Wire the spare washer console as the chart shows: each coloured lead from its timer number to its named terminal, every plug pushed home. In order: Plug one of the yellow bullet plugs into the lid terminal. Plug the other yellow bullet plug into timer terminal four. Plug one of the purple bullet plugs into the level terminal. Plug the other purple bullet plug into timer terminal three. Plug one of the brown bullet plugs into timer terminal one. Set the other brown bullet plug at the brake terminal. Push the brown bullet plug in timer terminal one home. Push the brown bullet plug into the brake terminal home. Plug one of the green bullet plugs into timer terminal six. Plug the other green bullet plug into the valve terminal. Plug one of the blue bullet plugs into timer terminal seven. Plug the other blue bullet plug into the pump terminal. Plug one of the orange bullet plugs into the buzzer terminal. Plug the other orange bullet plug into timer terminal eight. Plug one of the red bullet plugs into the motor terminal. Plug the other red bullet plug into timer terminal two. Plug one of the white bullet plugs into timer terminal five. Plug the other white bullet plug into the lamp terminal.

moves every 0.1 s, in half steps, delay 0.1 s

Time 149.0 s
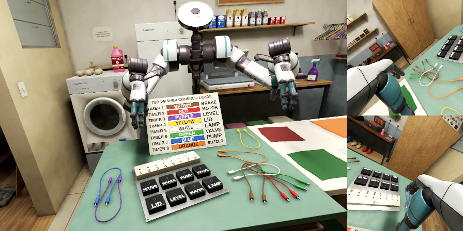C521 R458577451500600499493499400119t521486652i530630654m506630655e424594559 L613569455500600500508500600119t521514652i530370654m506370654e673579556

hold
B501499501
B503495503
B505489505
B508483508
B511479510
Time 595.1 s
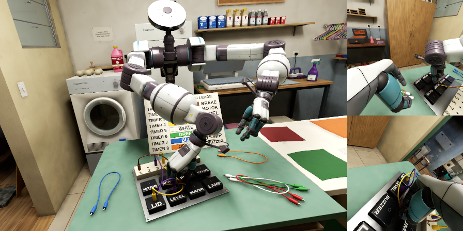C521 R497624398491598519410500456008t521538653i524578655m509554593e449535476 L562593426443582499498500600021t521471653i523413655m509445593e648521550

hold
hold
R500502498t500502500i500496500
R500504498t500504500i500494500
Rt500504500i501494500
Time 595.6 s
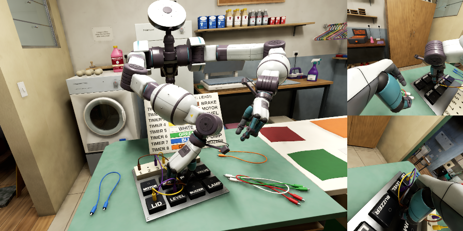C521 R498625398491598519410500456006t521539653i524576655m509554593e449535476 L562593426443582499498500600021t521471653i523413655m509445593e648521550

Rt500504500i501494500
Rt500504500i501494500
Rt500502500i500495499m500500499
Rt501510497i502489496m500500497
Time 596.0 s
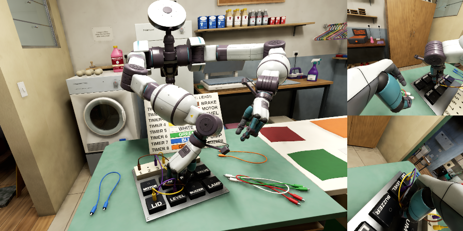C521 R498625398491598519410500456001t521542654i524571656m509554593e449535476 L562593426443582499498500600021t521471653i523413655m509445593e648521550

Rt502516495i503483494m500499496
Rt502518495i503482494m500500496
Rm500500496
Rm500500496
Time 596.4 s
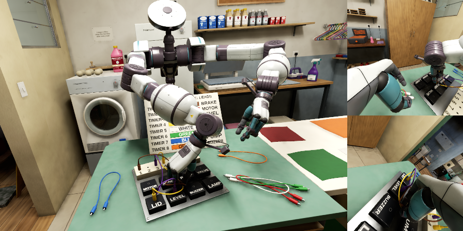C521 R498625398491598519410500456000t521542653i525569655m509554589e449535476 L562593426443582499498500600021t521471653i523413655m509445593e648521550

Rm500500496
Rm500500496
hold
Rm500500496
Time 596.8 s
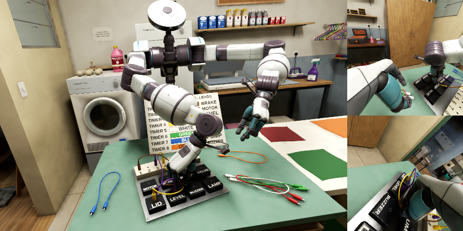C521 R498625398491598519410500456000t521542654i524569656m509554584e449535476 L562593426443582499498500600021t521471653i523413655m509445593e648521550

hold
Rt502519494i503481493m500501497
R500498500t502520494m500501498
R500492500i503480493
